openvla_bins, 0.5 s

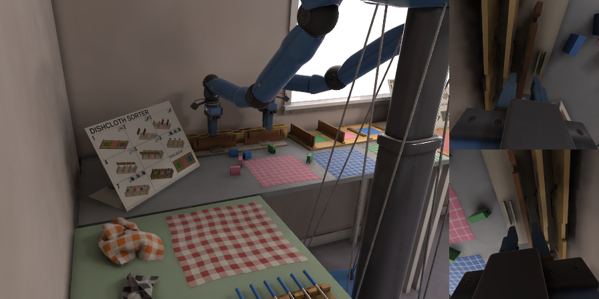R 205 -113 1683, 0 93 37, -32 -35 88, 27. L -56 -82 1602, 0 93 38, 33 35 -87, 28. Base. Camera 629, 0 -93 -38

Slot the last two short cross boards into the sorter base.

127 127 130 128 127 127 72 128 128 128 128 128 128 75 128 128 128
